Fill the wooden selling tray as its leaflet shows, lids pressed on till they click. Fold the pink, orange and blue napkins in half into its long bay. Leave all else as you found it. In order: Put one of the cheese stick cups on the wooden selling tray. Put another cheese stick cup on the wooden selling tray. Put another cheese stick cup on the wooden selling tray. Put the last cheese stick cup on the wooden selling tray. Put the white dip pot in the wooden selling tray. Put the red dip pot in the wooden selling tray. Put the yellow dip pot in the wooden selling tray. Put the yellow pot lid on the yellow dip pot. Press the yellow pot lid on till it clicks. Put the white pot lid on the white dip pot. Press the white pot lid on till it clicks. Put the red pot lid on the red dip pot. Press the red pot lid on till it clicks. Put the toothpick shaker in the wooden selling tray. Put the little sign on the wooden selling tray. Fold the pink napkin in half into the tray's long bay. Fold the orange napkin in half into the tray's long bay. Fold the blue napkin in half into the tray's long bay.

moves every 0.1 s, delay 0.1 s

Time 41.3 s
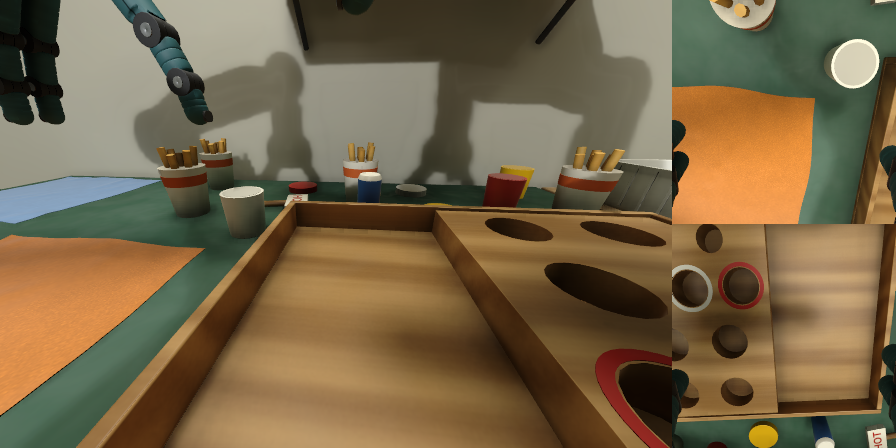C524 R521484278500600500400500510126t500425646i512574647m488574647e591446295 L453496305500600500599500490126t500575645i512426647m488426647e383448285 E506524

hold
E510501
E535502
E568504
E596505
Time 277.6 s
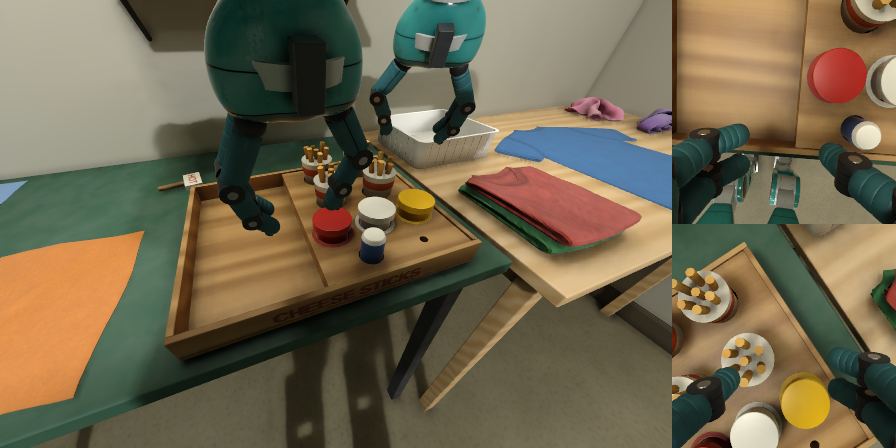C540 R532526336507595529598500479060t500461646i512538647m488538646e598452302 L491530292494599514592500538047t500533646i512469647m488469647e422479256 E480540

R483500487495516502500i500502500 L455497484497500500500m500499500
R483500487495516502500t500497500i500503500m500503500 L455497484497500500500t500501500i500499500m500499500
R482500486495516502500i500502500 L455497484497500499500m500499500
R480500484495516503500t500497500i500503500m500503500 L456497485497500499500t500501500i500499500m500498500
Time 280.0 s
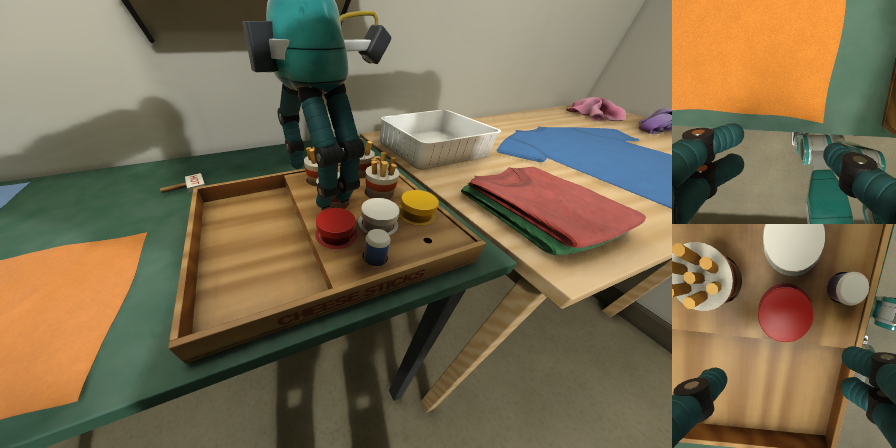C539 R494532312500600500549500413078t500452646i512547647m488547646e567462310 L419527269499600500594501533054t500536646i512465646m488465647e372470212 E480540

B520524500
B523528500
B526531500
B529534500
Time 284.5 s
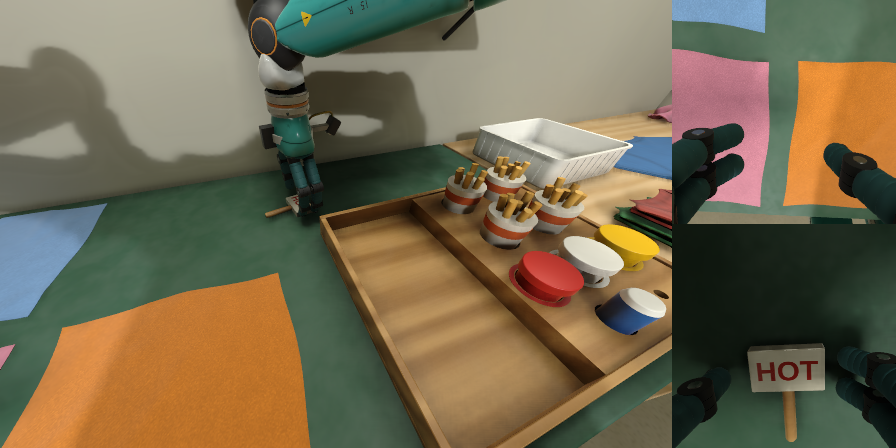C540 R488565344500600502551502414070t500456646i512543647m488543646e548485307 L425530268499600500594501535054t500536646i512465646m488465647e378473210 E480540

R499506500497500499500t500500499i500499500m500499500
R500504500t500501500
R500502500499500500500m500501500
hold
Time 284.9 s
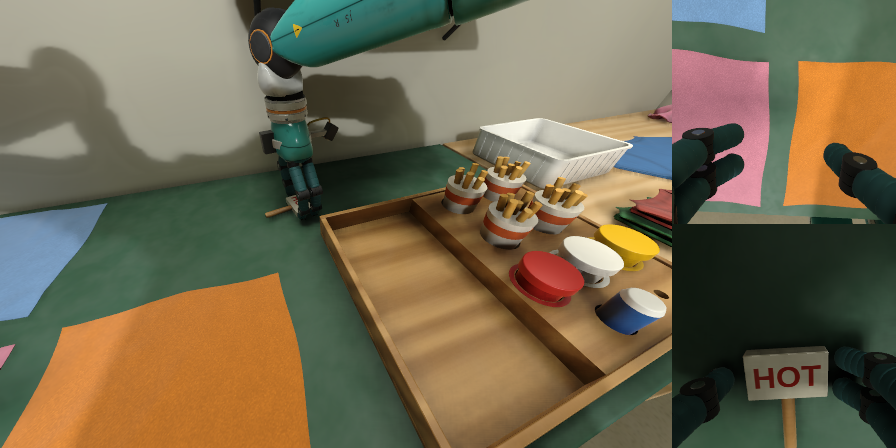C540 R487567344502600498551498414067t500457645i512542647m488541646e545486306 L425530268499600500594501535054t500536646i512465646m488465647e378473210 E480540

hold
R501501501m500499500
Rt500504500i500497500m500497500
Rt500507500i500495500m500494500
Ri500494500
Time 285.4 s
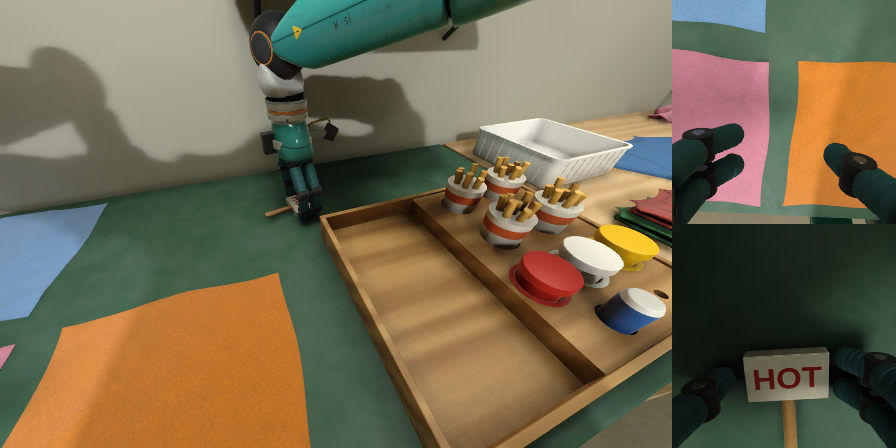C540 R487567344501600498551497414066t500458646i512542647m488541646e545486306 L425530268499600500594501535054t500536646i512465646m488465647e378473210 E480540

R501501500t500508499i500494500m500495500
Rt500508499i500494500m500495500
Rt500508499i500495499m500494499
Rt500507499i500494499m500494499
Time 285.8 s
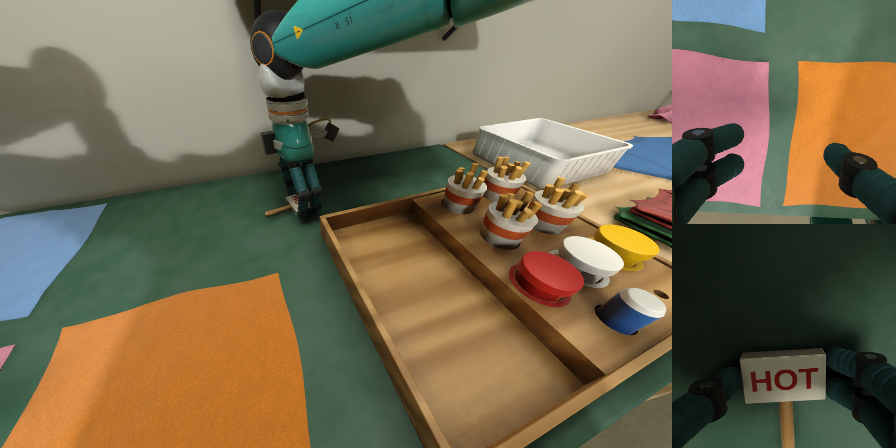C540 R488567345501600498551498414054t500464645i512535647m488535647e546486306 L425530268499600500594501535054t500536646i512465646m488465647e378473210 E480540

Rt500507499
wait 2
R500498500
R500494500501500500500
R500489500503500501500
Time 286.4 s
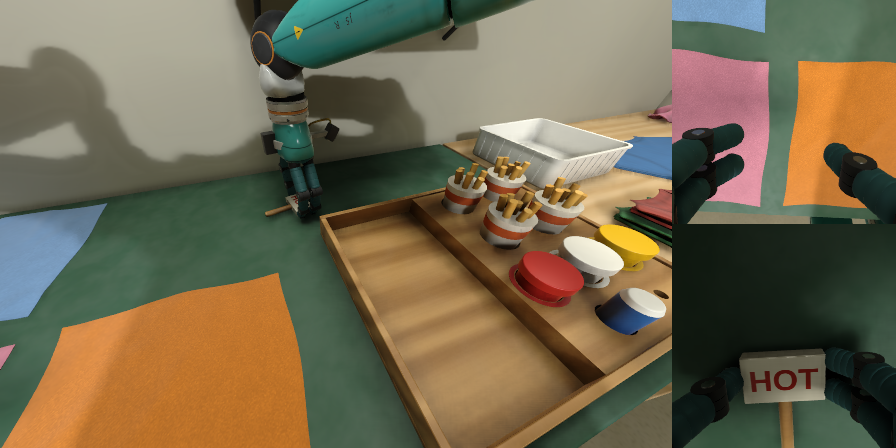C540 R488567344502600498551497414052t500465645i512534646m488534646e546486306 L425530268499600500594501535054t500536646i512465646m488465647e378473210 E480540

R500487498506500502500
R500487495508500503500
R500487493509500503500
R499488491510500504500
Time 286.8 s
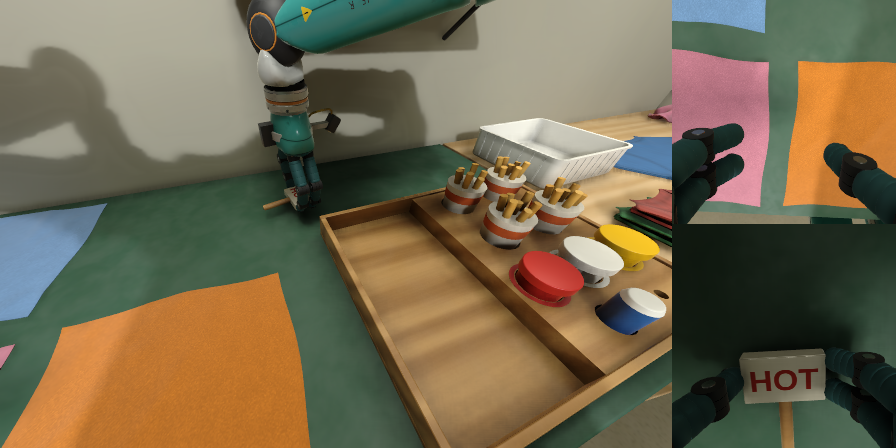C540 R488562344499600506551506414052t500465645i512534646m488534646e552482308 L425530268499600500594501535054t500536646i512465646m488465647e378473210 E480540

R499488489510498504500
R501488486508495504500
R501487484507493504500
R502486482507492503500
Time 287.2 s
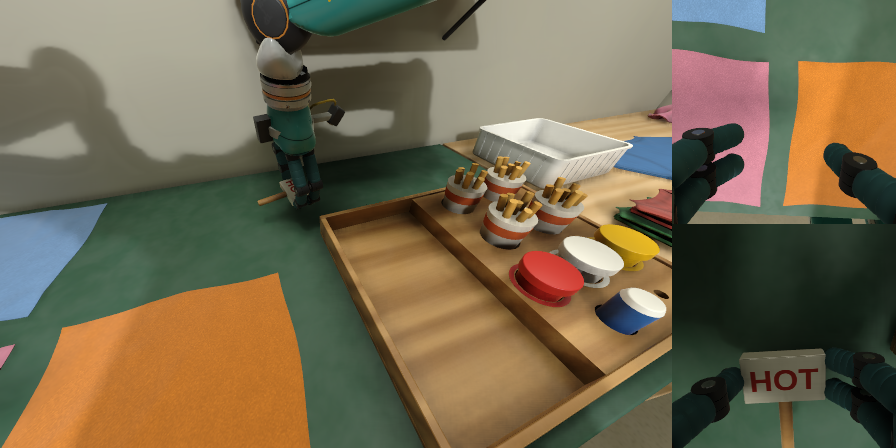C540 R487556340492598521553522418052t500465645i512534646m488534646e561478310 L425530268499600500594501535054t500536646i512465646m488465647e378473210 E480540

R502485481507492503500e516487502
R504485481506492503500e516487501
R505485482505491503500e517489500
R507484484503490502500e518489500
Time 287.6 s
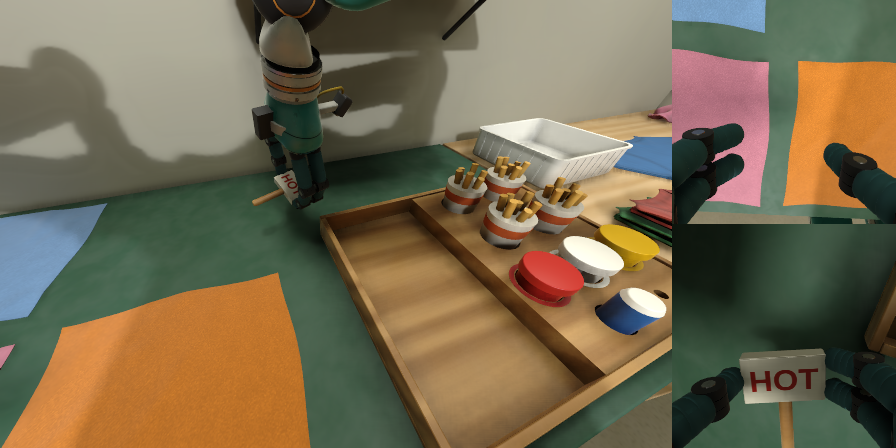C540 R488550332484594530561533428052t500465645i512534646m488534646e568473311 L425530268499600500594501535054t500536646i512465646m488465647e378473210 E480540

R509485485502490501500
R510484486501490501500
R510483487501490501500
R511485488501491501500
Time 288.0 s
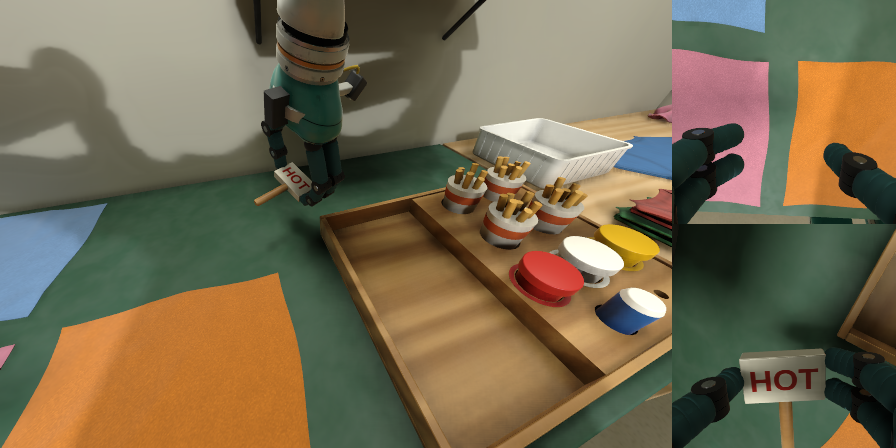C540 R491543326477592531570537439052t500465645i512534646m488534646e576468311 L425530268499600500594501535054t500536646i512465646m488465647e378473210 E480540

R511487489501492501500
R508490493501494501500
R505494496
R502498498500499500500
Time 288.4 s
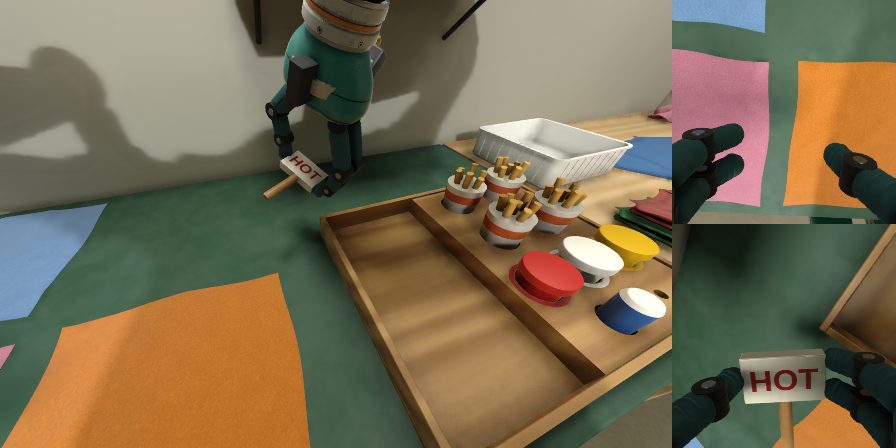C540 R496536321472591530576540449052t500465645i512534646m488534646e584464310 L425530268499600500594501535054t500536646i512465646m488465647e378473210 E480540

hold
hold
B499500500
B493501500
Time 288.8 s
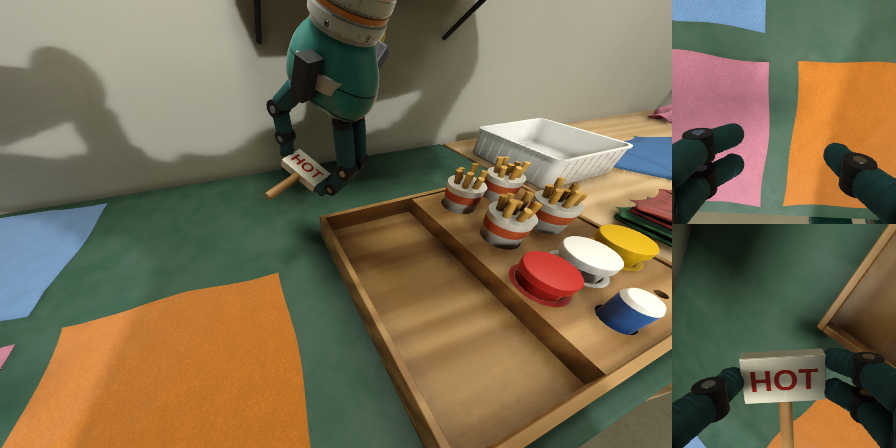C540 R496536321472591530576540449052t500465645i512534646m488534646e584464310 L425530268499600500594501535054t500536646i512465646m488465647e378473210 E480540

B481504500
B467507500
B456510500
B447512500
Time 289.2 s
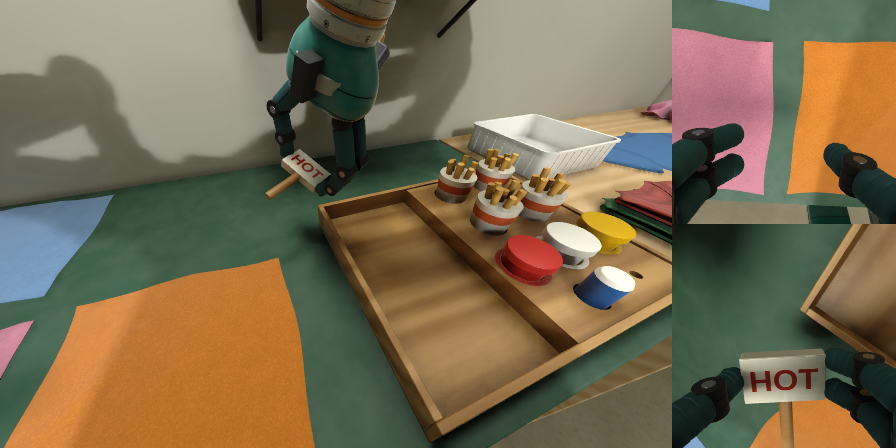C540 R491533313472591530576540449052t500465645i512534646m488534646e579461301 L420527261499600500594501534054t500536646i512465646m488465647e372469203 E480540

B441514500
B440514500
B442513500
B447512500
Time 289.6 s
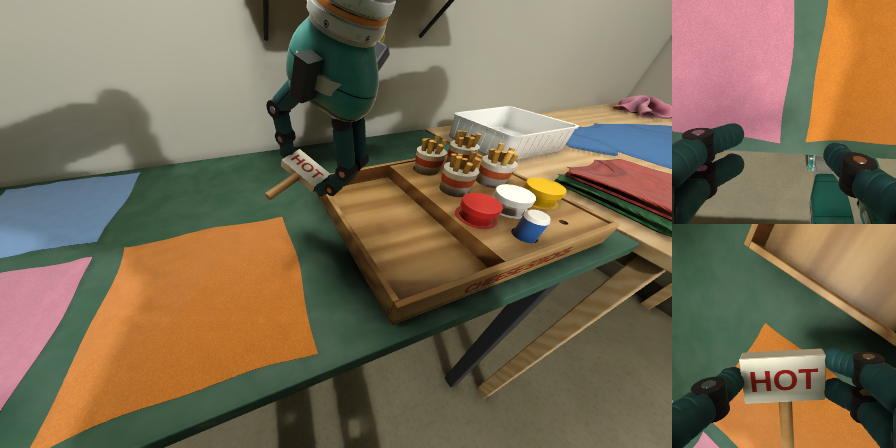C540 R493534317472591530576540449052t500465645i512534646m488534646e580461309 L422528263499600500594501535054t500536646i512465646m488465647e375470210 E480540

B455510500
B465508500
B478505500
hold
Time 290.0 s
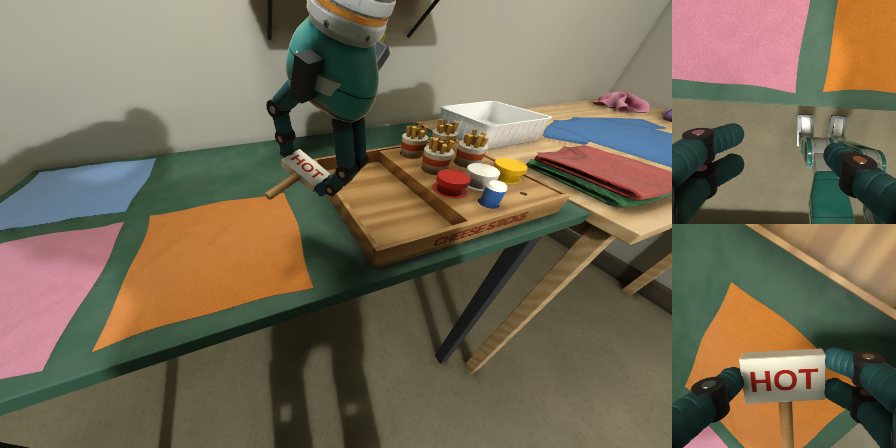C540 R492534318472591530576540449052t500465645i512534646m488534646e580462308 L421528265499600501594501534054t500536646i512465646m488465647e374471210 E480540

hold
hold
hold
hold
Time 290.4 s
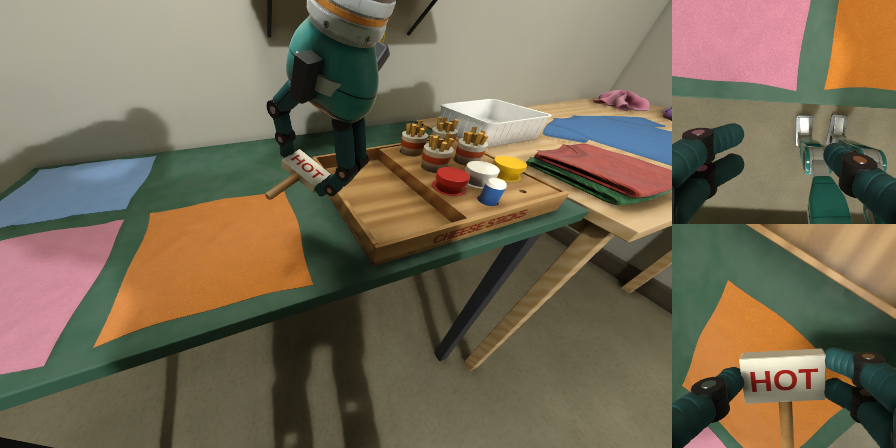C540 R490536318472591530576540448052t500465645i512534646m488534646e578463306 L418530266499600500594501534054t500536646i512465646m488465647e371472209 E480540

hold
hold
hold
hold
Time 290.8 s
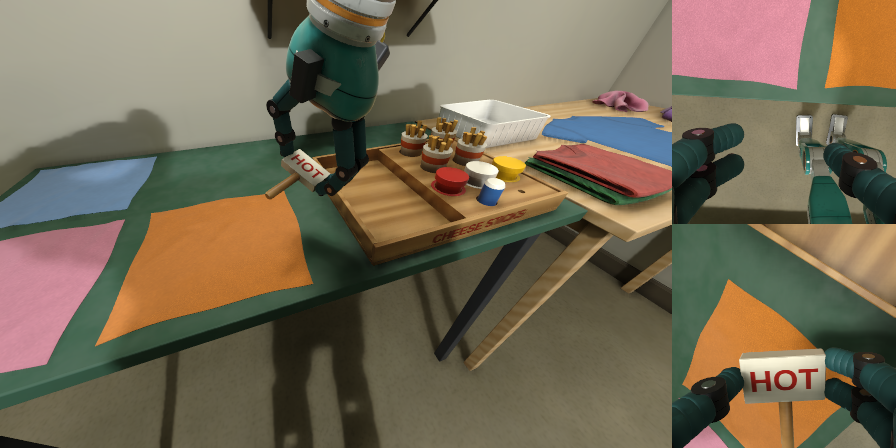C540 R490536319472591530576540448052t500465645i512534646m488534646e578463306 L418530266499600500594501534054t500536646i512465646m488465647e371472209 E480540

hold
hold
Re503515499
R499500500e506529498
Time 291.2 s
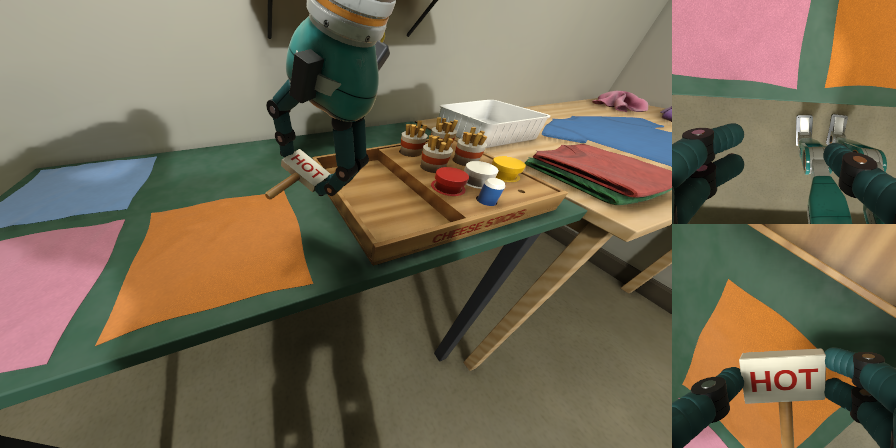C540 R489535318472591530576540448052t500465645i512534646m488534646e578463306 L418530266499600500594501534054t500536646i512465646m488465647e371472209 E480540

Re505536497
Re504536496
Re502537494
R499500500e500537493
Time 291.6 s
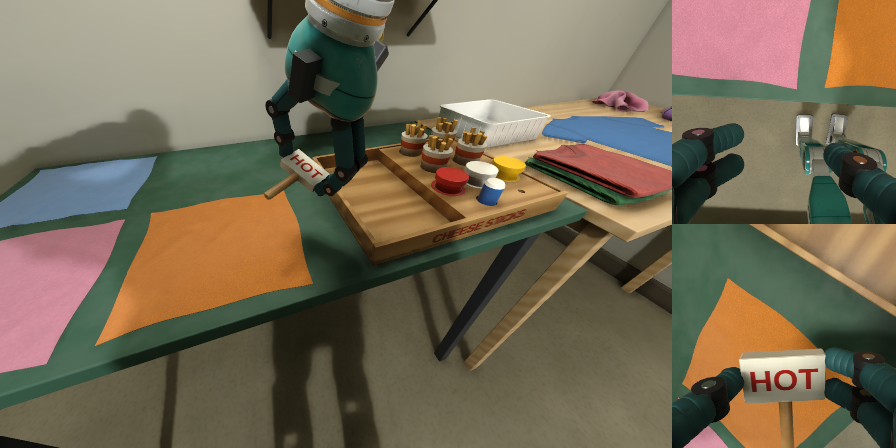C540 R490536318473591530576540448052t500465645i512534646m488534646e580481304 L418530266499600500594501534054t500536646i512465646m488465647e370472209 E480540

Re498537491
R499500500e496538490
R499499500501499500500e494537488
Re492537486
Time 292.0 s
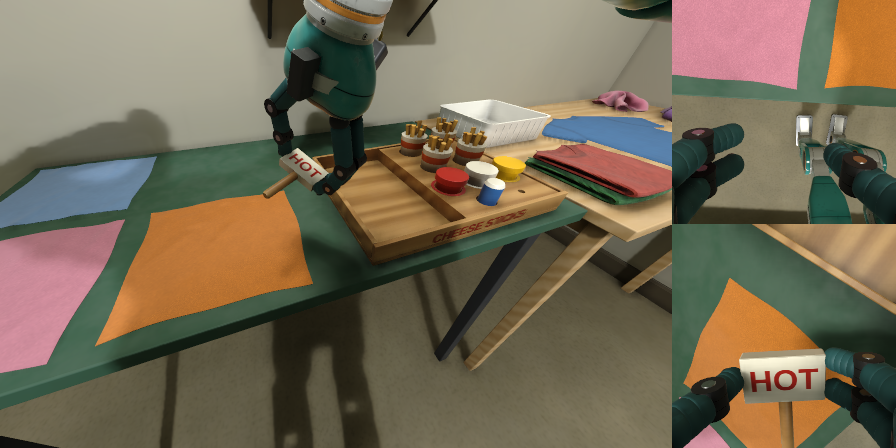C540 R489535318473591530576540448052t500465645i512534646m488534646e579493301 L418530266499600500594501534054t500536646i512465646m488465647e371472209 E480540

Re490536485
R499500500e487536483
R499500500e485535482
R499499500501500501500e483532481
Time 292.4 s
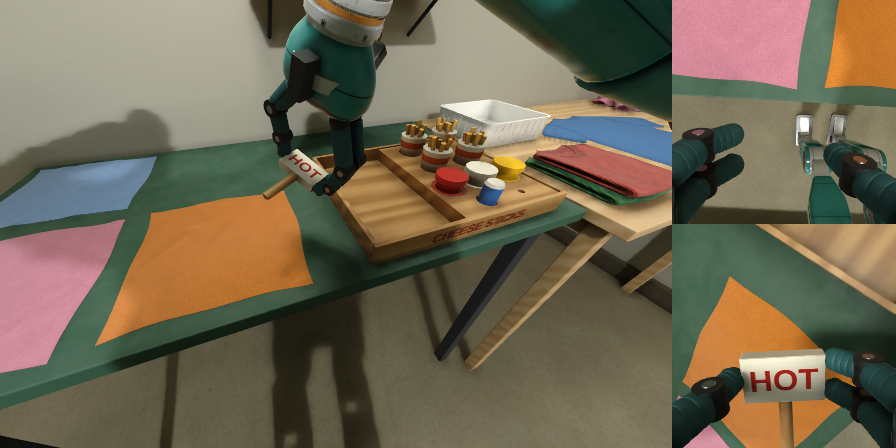C540 R489535318472591530576540449052t500465645i512534646m488534646e572512293 L418530266499600500594501534054t500536646i512465646m488465647e371472209 E480540

R499500500e481531480
Re478528479
R502499501501500499500
R507499501501499498500
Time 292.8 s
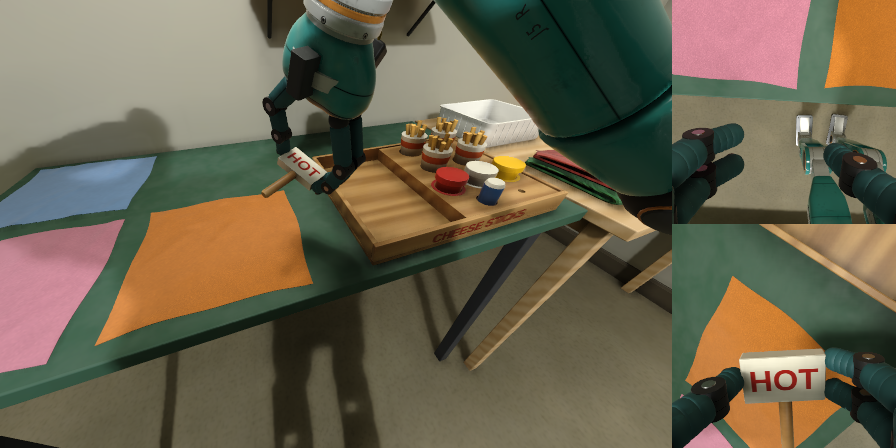C540 R490535318472591530576540449052t500465645i512534646m488534646e566522286 L418529266499600500594501534054t500536646i512465646m488465647e370472209 E480540

R515498502502497497500e517490507
R523498503502495495500e530481513
R530497504503494493500e538472515
R535497504503493492500e542468513
